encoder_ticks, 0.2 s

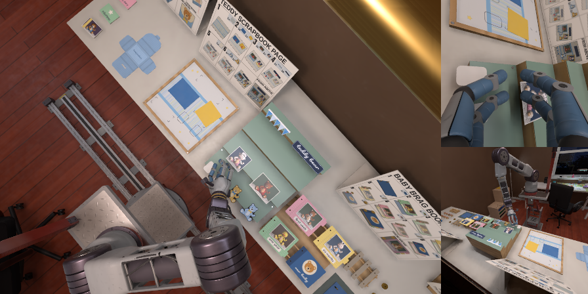R joints 24 58 130 -63 -52 28, 605 -15 107, 53 53 -67, 81 -7 58, 18, tips 18 -18 147, 18 16 146, -18 16 146, -18 -17 146. Torso joints 603. Base. Camera 620 -13 1192, 3 6 -100, 75 -66 -1
2320,2712,3530,1336,1458,2372,18,18,-18,147,18,16,146,-18,16,146,-18,-17,146,603,0,0,2048

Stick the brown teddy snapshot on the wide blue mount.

2419,2749,3485,1253,1414,2308,22,18,-19,147,18,19,147,-18,19,147,-18,-20,147,603,0,0,2048
